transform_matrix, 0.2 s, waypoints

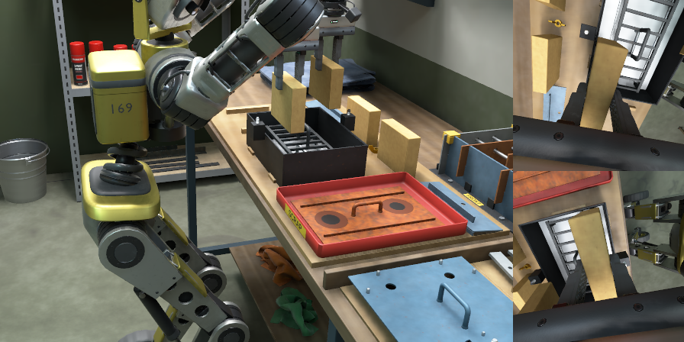R 281 -139 232, 1 0 -100, -100 -1 -1, 32. L 427 -6 229, 1 0 -100, -100 -1 -1, 32. Base. Camera -150 -1295 601, 27 86 -43, 96 -29 2
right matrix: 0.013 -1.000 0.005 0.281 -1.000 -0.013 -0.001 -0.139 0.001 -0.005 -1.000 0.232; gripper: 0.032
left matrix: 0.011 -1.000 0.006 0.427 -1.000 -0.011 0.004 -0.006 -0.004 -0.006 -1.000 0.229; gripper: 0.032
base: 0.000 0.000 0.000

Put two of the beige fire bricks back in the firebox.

right matrix: 0.012 -1.000 0.001 0.274 -1.000 -0.012 0.002 -0.135 -0.002 -0.001 -1.000 0.224; gripper: 0.000
left matrix: 0.012 -1.000 0.006 0.426 -1.000 -0.012 0.002 -0.006 -0.002 -0.006 -1.000 0.224; gripper: 0.021
